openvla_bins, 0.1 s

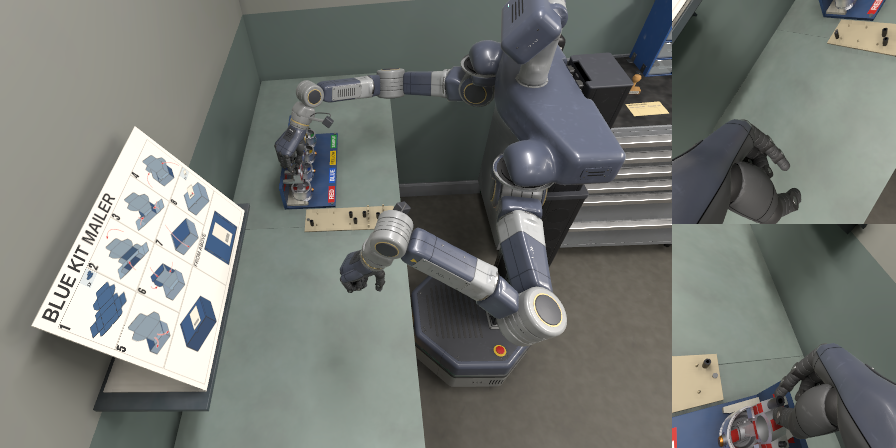R -130 -178 1357, 8 64 76, -70 58 -42, 0, tips 10 37 125, 18 58 126, 7 44 74, -10 41 66, -22 40 59. L 78 138 963, 33 69 65, 84 11 -53, 12, tips 15 -27 124, 15 -65 125, 7 -43 74, -10 -40 66, -22 -39 60. Base. Camera 1074, -9 -63 -77

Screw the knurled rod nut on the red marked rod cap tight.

128 128 128 128 128 128 0 128 128 128 128 128 128 128 128 128 128 128 128 128 128 128 128 128 128 128 128 128 31 128 128 128 128 128 128 128 128 128 128 128 128 128 128 128 128 128 128
